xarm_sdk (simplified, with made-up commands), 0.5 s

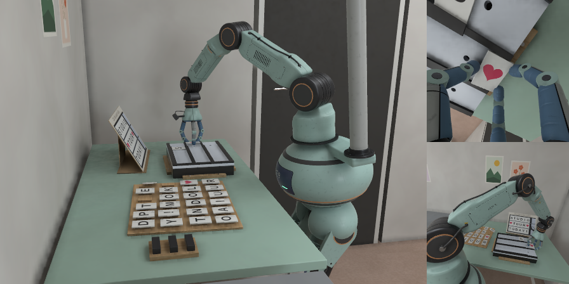R 318 -467 59, 0 13 -99, -3 -99 -13, 44, tips 0 -38 147, 22 14 147, -21 14 147. Base. Camera 612 1329 541, -20 -94 -26, -98 21 0
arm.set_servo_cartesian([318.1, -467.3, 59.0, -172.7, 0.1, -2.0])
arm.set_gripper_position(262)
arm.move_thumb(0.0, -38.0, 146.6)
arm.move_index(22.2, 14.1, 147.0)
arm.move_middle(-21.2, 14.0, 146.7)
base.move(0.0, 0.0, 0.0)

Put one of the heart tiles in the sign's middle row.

arm.set_servo_cartesian([318.0, -467.4, 58.7, -172.7, 0.1, -2.0])
arm.set_gripper_position(291)
arm.move_thumb(0.0, -48.9, 147.0)
arm.move_index(21.7, 10.7, 147.2)
arm.move_middle(-21.2, 12.0, 146.7)
base.move(-0.1, 0.1, 0.0)
